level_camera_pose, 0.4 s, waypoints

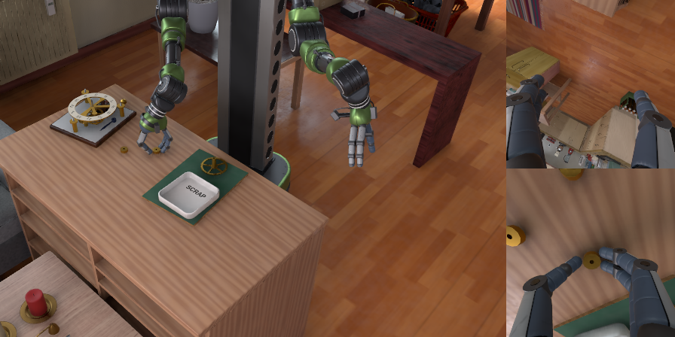R -275 1256 1482, 0 100 1, 90 0 44, 25, tips 0 -21 144, 12 21 146, -12 21 146. L 355 1016 1205, 15 88 -45, 48 33 81, 126, tips 0 75 145, 12 -74 147, -12 -74 147. Base. Camera 2073, 3 67 74, 100 -4 0
R431814621500600501590500544025t500500500i500500500m500500500 L589754551515588455548533581126t500500500i500500500m500500500 B500500500

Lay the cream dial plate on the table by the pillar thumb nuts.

R431811621500600500590500544031t500496501i500504501m500503500 L588754551515588455548533581126
